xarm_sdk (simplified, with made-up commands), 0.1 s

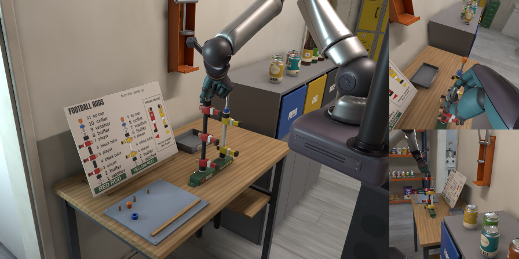R 449 184 301, 43 9 -90, 21 -98 0, 11, tips 16 28 124, 15 64 126, 7 45 62, -10 43 56, -22 42 51. Base. Camera -320 894 652, 69 -60 -41, -64 -77 4
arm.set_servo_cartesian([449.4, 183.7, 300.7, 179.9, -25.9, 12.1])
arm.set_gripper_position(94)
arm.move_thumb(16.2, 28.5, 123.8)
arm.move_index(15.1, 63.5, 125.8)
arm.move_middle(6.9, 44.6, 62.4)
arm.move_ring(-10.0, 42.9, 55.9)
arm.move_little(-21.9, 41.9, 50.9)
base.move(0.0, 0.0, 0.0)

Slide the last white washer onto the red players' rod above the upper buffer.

arm.set_servo_cartesian([449.4, 183.8, 300.8, 179.9, -25.9, 12.1])
arm.set_gripper_position(92)
arm.move_thumb(15.2, 27.4, 124.9)
arm.move_index(15.1, 64.1, 125.8)
arm.move_middle(6.8, 44.1, 62.8)
arm.move_ring(-10.2, 43.2, 55.7)
arm.move_little(-21.5, 41.9, 50.8)
